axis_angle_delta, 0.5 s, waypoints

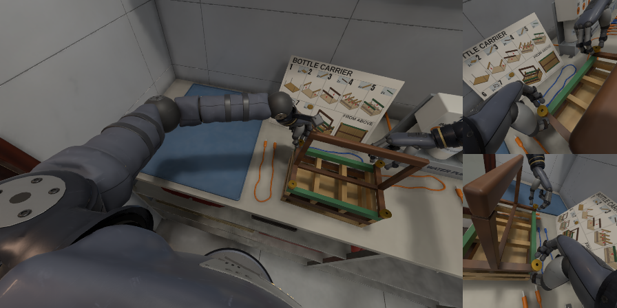R 615 -293 138, -26 8 -96, 28 96 1, 31, tips 15 24 124, 24 69 125, 7 70 126, -10 40 65, -21 39 59. L 592 -28 140, -10 -26 -96, -93 35 0, 30, tips 15 -24 124, 24 -70 126, 6 -69 125, -10 -40 64, -22 -39 58. Base. Head 25 55. Camera 117 30 643, 52 24 -82, 42 -91 0

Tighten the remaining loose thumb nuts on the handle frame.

right position: -0.1 -0.3 0.0; rotation: -0.29 0.04 0.96 1.2; gripper: 3.0; thumb: 0.0 0.0 0.0; index: 0.0 -0.1 0.0; middle: 0.0 0.0 0.0; ring: 0.0 0.1 0.2; little: 0.0 0.0 0.0
left rotation: 0.07 -0.05 1.00 1.3; gripper: 3.0; thumb: 0.0 0.0 0.0; index: 0.0 -0.1 0.0; middle: 0.0 0.0 0.0; ring: 0.0 0.0 0.1; little: 0.1 0.0 0.2
base: 0.0 0.0 0.0
head: 0.1 -0.1
